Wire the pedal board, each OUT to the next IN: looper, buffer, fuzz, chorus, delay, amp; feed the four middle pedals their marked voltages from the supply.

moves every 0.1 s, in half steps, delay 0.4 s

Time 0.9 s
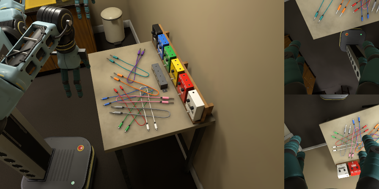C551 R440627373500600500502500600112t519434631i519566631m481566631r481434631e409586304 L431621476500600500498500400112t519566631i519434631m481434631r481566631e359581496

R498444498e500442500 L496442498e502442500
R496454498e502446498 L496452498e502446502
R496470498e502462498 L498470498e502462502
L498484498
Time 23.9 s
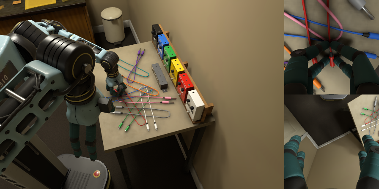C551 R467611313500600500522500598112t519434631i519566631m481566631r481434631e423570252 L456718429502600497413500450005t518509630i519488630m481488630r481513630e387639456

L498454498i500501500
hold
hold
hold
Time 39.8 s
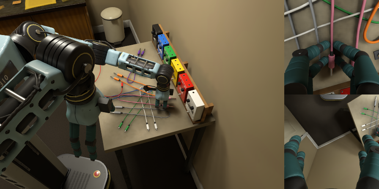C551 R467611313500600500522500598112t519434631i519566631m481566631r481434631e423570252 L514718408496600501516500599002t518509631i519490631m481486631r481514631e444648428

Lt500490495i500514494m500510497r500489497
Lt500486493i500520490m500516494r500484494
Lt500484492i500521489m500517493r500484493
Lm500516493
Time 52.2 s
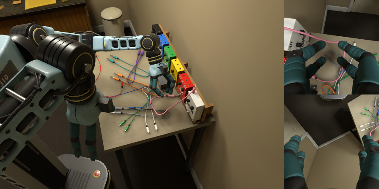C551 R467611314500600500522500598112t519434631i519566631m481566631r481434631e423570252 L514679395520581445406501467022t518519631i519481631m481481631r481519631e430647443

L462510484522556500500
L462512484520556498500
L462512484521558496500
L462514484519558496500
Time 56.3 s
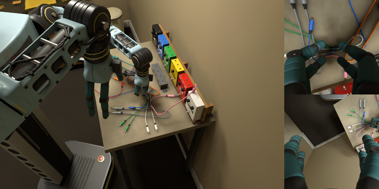C551 R471611339500600500522500597112t519434631i519566631m481566631r481434631e426570277 L490701414496600501519500598022t518519631i519481631m481481631r481519631e439642468

hold
hold
L522494502
L551494512
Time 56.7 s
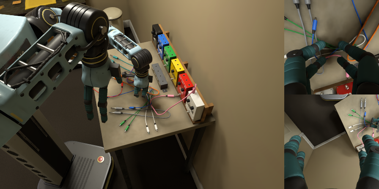C551 R471611339500600500522500597112t519434631i519566631m481566631r481434631e427570278 L491701414496600500519500598022t518519631i519481631m481481631r481519631e439642468

L588498522
L612506529
L621516530
L620524528
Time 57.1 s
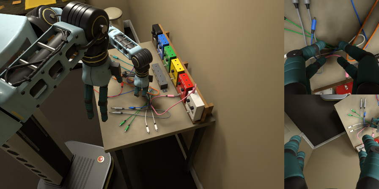C551 R470611338500600500522500597112t519434631i519566631m481566631r481434631e426570278 L492701414496600501519500598022t518519631i519481631m481481631r481519631e440642467

L602530524
L580530519
L551522514
hold
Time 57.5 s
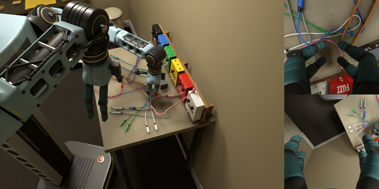C551 R471611339500600500522500597112t519434631i519566631m481566631r481434631e426570278 L509702419495600500519501598022t518519631i519481631m481481631r481519631e449642458

hold
hold
hold
hold
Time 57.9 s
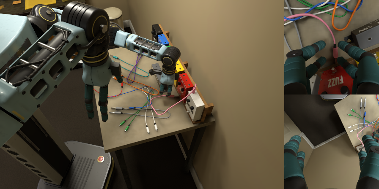C551 R471611339500600500522500597112t519434631i519566631m481566631r481434631e426570278 L522707422495600500519501598022t518519631i519481631m481481631r481519631e454642450

L494518501502488500500
L492536503502480500500
L492552503500478500500
L494554503500484498500
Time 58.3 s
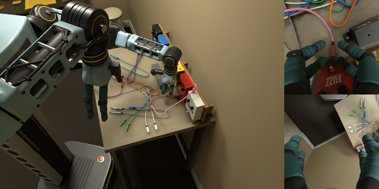C551 R471611339500600500522500597112t519434631i519566631m481566631r481434631e426570278 L523707422496600501519500598022t518519631i519481631m481481631r481519631e454642450

L496544502
L496532500
L496520500
hold
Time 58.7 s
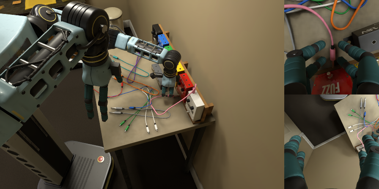C551 R471611339500600500522500597112t519434631i519566631m481566631r481434631e426570278 L522714423496600501509500600022t518519631i519481631m481481631r481519631e454644448

hold
Lt500495500i500505500m500504500r500496500
hold
Lt500495500i500505500r500496500
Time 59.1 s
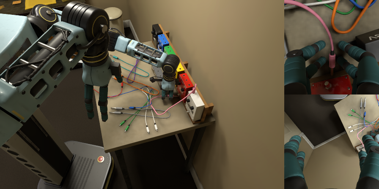C551 R471611339500600500522500597112t519434631i519566631m481566631r481434631e426570278 L522718423496600501508500600022t518519631i519481631m481481631r481519631e453645447

Lt500495500i500505500m500504500r500496500
Lt500495500i500505500m500504500r500496500
Lt500495500i500505500m500504500r500496500
Lt500495500i500505500m500504500r500495500
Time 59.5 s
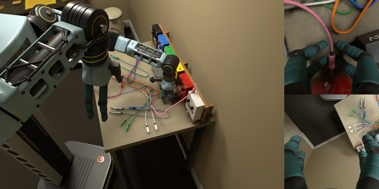C551 R470611339500600500522500597112t519434631i519566631m481566631r481434631e426570278 L522718423497600501508500600013t518515631i519485631m481484631r481517631e453645447

Lt500495500i500505500m500499500r500499500
Lt500494500i500505500r500501500
Lt500493500i500506500
Lt500494499i500508499
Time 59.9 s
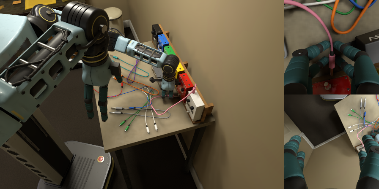C551 R470611339500600500522500597112t519434631i519566631m481566631r481434631e426570278 L522718423497600501508499600003t518509631i519490631m481487631r481515631e453645447

Lt500493497i500509496m500507498r500493498
Lt500488494i500516492m500514495r500485495
Lt500484492i500521489m500518493r500481493
hold
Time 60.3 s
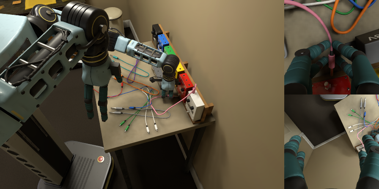C551 R470611339500600500522500597112t519434631i519566631m481566631r481434631e426570278 L522718423497600501508500600001t518507633i519490633m481486631r481515631e453645447

Lr500483493
hold
hold
L491488495500492502500t500482490i500526486m500521490r500479490
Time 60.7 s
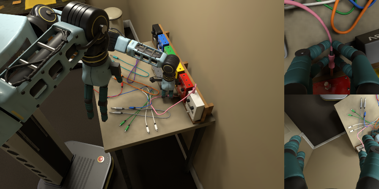C551 R470611339500600500522500597112t519434631i519566631m481566631r481434631e426570278 L522718423496600501508500600000t518507633i519491633m481488631r481512631e453645447

L485476492500484504500t500481490i500527485m500522489r500478489
L481466490499468508500
L481462488499456510500
L481460488499448512500
L483460488498444514500
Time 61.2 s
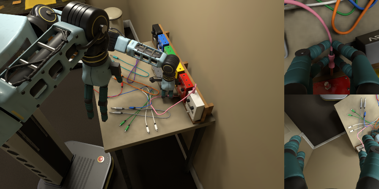C551 R471611339500600500522500597112t519434631i519566631m481566631r481434631e426570278 L521717423495600501505500600000t518507633i519491633m481488631r481512631e453645448

L485460488496442514500
L485460488494442513500
L485460490492440513500
L485458490492440513500
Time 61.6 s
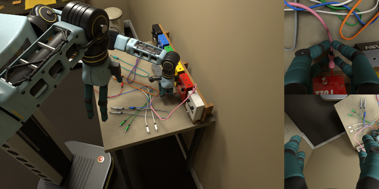C551 R470611339500600500522500597112t519434631i519566631m481566631r481434631e426570278 L518711421490599498479500598000t518507633i519491633m481489631r481512631e453644449

L487458492492440513500
L487460494491442511500
L488460497489442511500
L488460499489442511500
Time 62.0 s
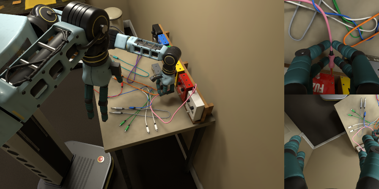C551 R471611339500600500522500597112t519434631i519566631m481566631r481434631e426570278 L517705419485598490448500586000t518507633i519491633m481488631r481512631e453644450

L490460499487442511500
L492460501485442508500
L492460503485442508500e479502530
L492460503483442506500
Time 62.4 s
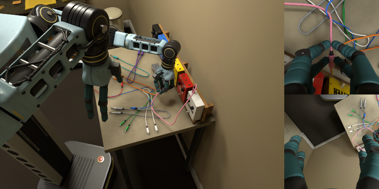C551 R471611339500600500522500597112t519434631i519566631m481566631r481434631e426570278 L515699418484597480424501565000t518507633i519491633m481488631r481512631e451645452

L493460505483442506500
L493460505481442504500
L495460509481442504500
L495460509480444502500
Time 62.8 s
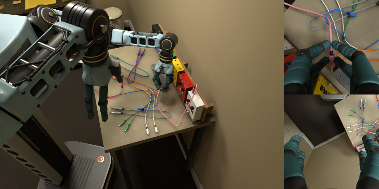C551 R471611339500600500522500597112t519434631i519566631m481566631r481434631e426570278 L514693418488594468407501537000t518507633i519491633m481488631r481512631e447646457

L495462511480444500500
L495462511480444500500
L496462514478444498500
L498462516478444496500
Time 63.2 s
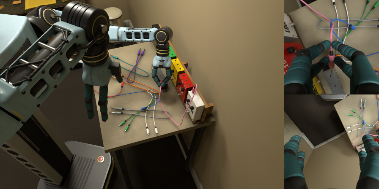C551 R471611339500600500522500597112t519434631i519566631m481566631r481434631e426570278 L514687419498590456400501506000t518507633i519491633m481488631r481512631e441647462

L498462518479444494500
L500462520479444492500
L500464520479444490500
L502466522479444488500
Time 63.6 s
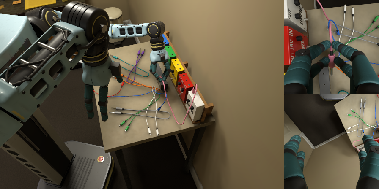C551 R471611339500600500522500597112t519434631i519566631m481566631r481434631e426570278 L514681421514584448403501475000t518507633i519491633m481489631r481512631e433649467

L504466523479444486500
L505468525480446484500
L507470525480446480500
L511472525480446478500
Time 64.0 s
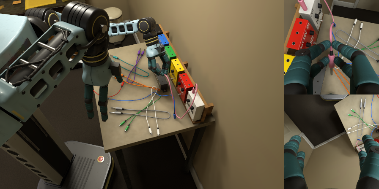C551 R471611339500600500522500597112t519434631i519566631m481566631r481434631e426570278 L515675425535577447415501447000t518507633i519491633m481488631r481512631e423651470

L515474526483446476500
L517476526483448474500
L519480526483450470500
L523482527485450468500
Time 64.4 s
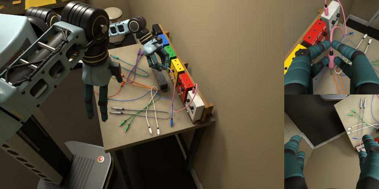C551 R471611339500600500522500597112t519434631i519566631m481566631r481434631e426570278 L517670429557567453435502424000t518507633i519491633m481488631r481512631e414656468

L525488525488452464500
L530492521488452462500
L534498520491456459500
L536502516491458455500
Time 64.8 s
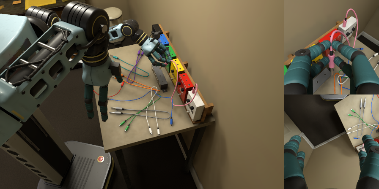C551 R471611339500600500522500597112t519434631i519566631m481566631r481434631e426570278 L521667434578553466459502409000t518507633i519491633m481488631r481512631e406662462

L541508513493462453500
L541512509495464451500
L544516505500466450500
L540518500501470452500
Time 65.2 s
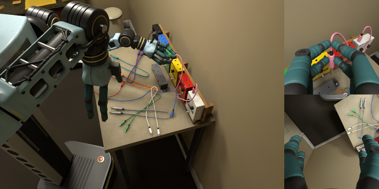C551 R471611339500600500522500597112t519434631i519566631m481566631r481434631e426570278 L527666438593533485483502401000t518507633i519491633m481488631r481512631e402670448

L528514497502480464500
hold
hold
L500502498500498496500
